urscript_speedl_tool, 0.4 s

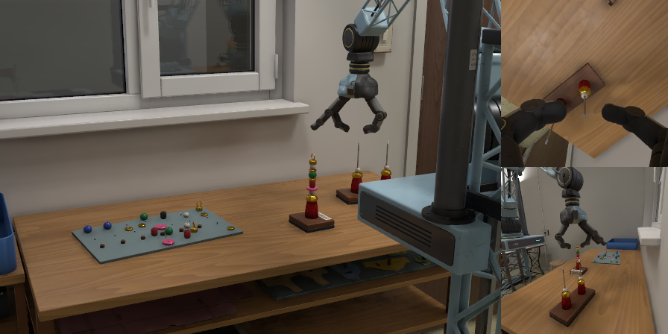R 317 400 1894, -1 100 0, -90 -1 43, 42, tips 0 -34 158, 30 122 159, 0 31 160, -30 124 157. Base. Camera 629, 0 26 97, 100 0 0

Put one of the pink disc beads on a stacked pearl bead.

speedl(in_tool([0.207, 0.125, 0.003, 0.01, 0.00, -0.13]), a=5)
rq_move(185)
set_thumb([0.000, 0.000, 0.000])
set_index([0.000, 0.002, -0.003])
set_middle([0.000, 0.000, 0.000])
set_ring([0.000, 0.000, 0.000])
set_base([0.000, 0.000, 0.000])
